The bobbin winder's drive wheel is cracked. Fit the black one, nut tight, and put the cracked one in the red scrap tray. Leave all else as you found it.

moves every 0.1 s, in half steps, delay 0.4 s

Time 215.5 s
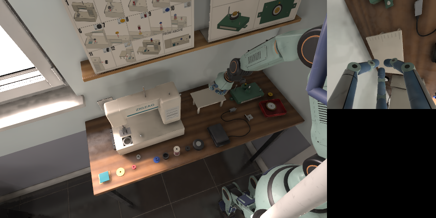C557 R550710416475592531455517412016t500484646i514508647m486508647e590586348

R407532513488478501500
R416534508487478500500
R425534504486478498500
R431532500486478498500
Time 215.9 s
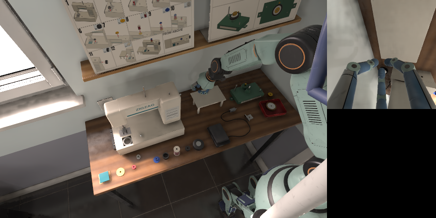C557 R528714419469592524469514406017t500483647i514508647m485509647e579596354

R436528496487476496500
R442524492487476494500
R448518488491476491500
R456512485495476491500
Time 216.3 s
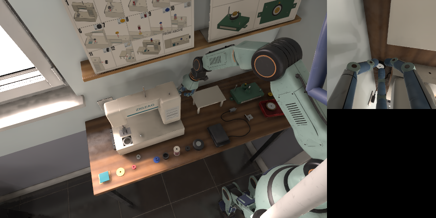C557 R510721420468594509485504401017t500483647i514508647m485509647e570611359

R466506488499480493500
R476504491500486496500
R487502494500490496500
R495500497
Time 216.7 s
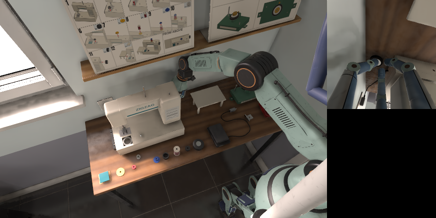C557 R497726418473596496503497400017t500483647i514508647m485509647e562625361

hold
hold
hold
hold
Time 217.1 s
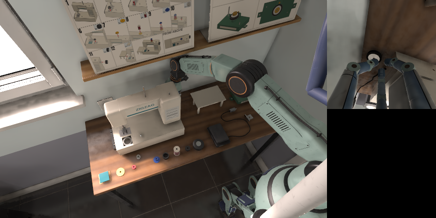C557 R493727416477597493513496401017t500483647i514508647m485509647e559629361

R489506499498500504500
R479514497497500505500
R467522495496500509500
R456524494493502514500
R452524493490502515500
R452522490492502516500
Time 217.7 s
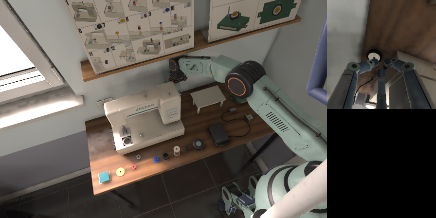C557 R491728416475597492513495401017t500483647i514508647m485509647e558632361

R456520490492502516500
R462516491493500514500
R469514494496500513500
R476512495497500510500
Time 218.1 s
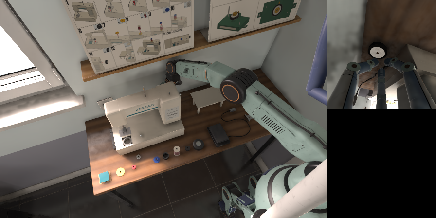C557 R481733414466593487513491401017t500483647i514508647m485509647e556642362

R484514497
R491516496498500504500
R496516498
R502516501
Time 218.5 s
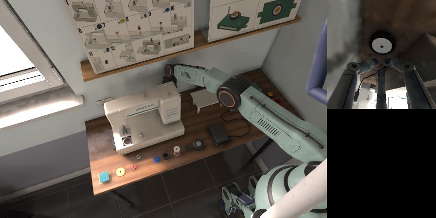C557 R473736412457589483514488402017t500483647i514508647m485509647e555650362

R509510504502500496500
R513504506
R517500506503502495500
R522502506503502493500
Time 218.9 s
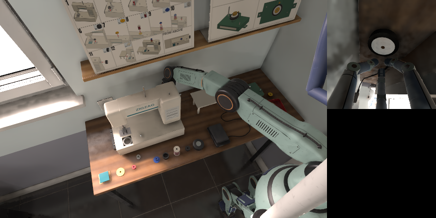C557 R472740411456588482514487402017t500483647i514508647m485509647e554654362

R525502508503502490500
R527500509503502488500
R531500510504504487500
R533500509505506485500
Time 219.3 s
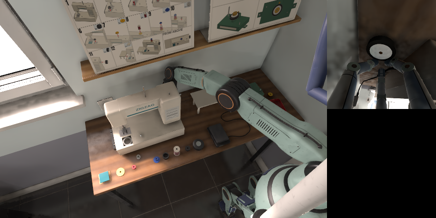C557 R476740413460590485513489401017t500483647i514508647m485509647e555651362

R532500511503510484500
R532502511503512484500
R532502511503516484500
R535500510502520481500
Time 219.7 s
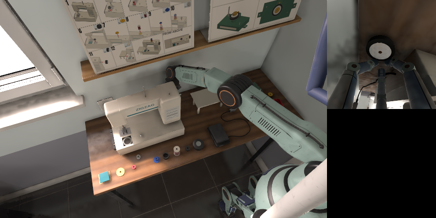C557 R483740415468594488509491401017t500483647i514508647m485509647e556647362

R535502510502526481500
R531502508503528484500t500494500i505503500m495503500
R529500509503530488500t500481500i515509500m485509500
R527500509503532488500t500475500i520512500m480511500
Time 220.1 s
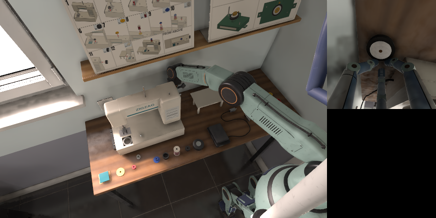C557 R490741418479597493496492400017t500483647i514508647m485509647e556643362

R518498504501532489500t500481500m484509500
R508492502502528492500t500492500
R504484500500522496500
R505478498497518496500
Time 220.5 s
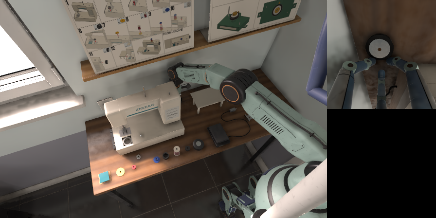C557 R497741420487599499473496404046t500467647i526515647m474515647e557640362

R513480500498516495500
R521486503499516493500
R529492505497514492500
R531496506497514492500
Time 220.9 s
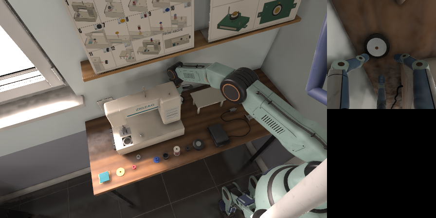C557 R499738420492600501456497410065t500459647i535520647m465520647e557637361

R528498507498512495500
R522500504500508496500
R516500503500506496500
R510500503
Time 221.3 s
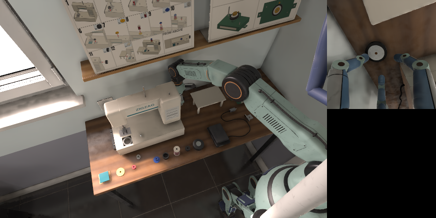C557 R505736421497600500446499416065t500459647i535520647m465520647e558635362

R505500503501502498500
hold
R500500500
hold
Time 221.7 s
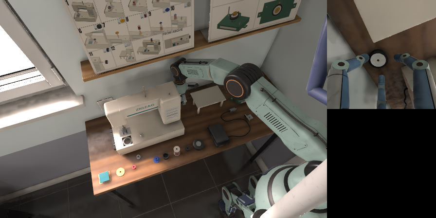C557 R508736422500600500442500419065t500459647i535520647m465520647e559634362

hold
R501504503500512500500
R500510504500526500500
R499516506500530500500
R501518507500528500500t500506500i495497500m506497500
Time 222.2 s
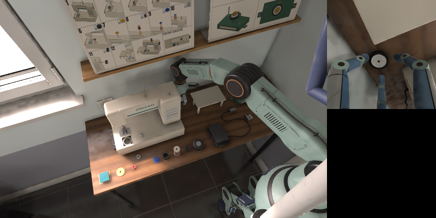C557 R509736422500600501442500419065t500459647i535520647m465520647e559634362

R500522504499518502500t500511500m509495500
R499522502t500506500m505497500
R500516500500500500500t500506500i495497500m505497500
Rt500502499i498499499m502499499
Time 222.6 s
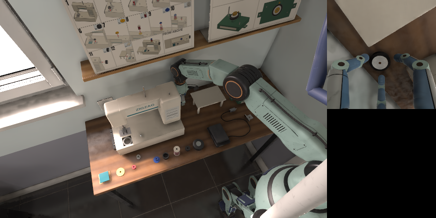C557 R509739423500600500427500432064t500460647i534520647m466520647e559637363

Rt500505498i494496498m507496498
Rt500508497i489494496m511494496
Rt500510497i488493496m513493496
hold
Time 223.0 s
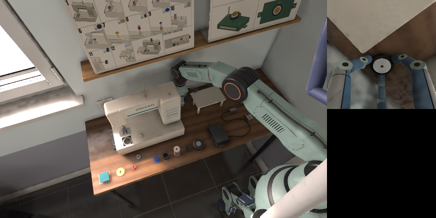C557 R509742423500600500425500434051t500468646i530517646m471517647e559640364

R500498500
R500492500
R500482500
R501468498
R502458496502500501500
R504452495507500503500
R508452493513498506500
R511454490516498508500
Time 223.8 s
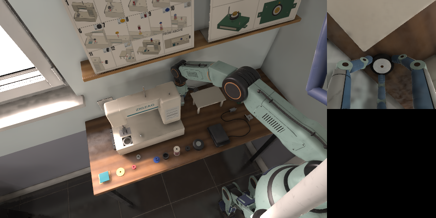C557 R509739423500600500425500434050t500468646i530517646m472517647e559637363

R515456487517498510500
R519460485517498510500
R525462485517498510500
R534464485517498510500
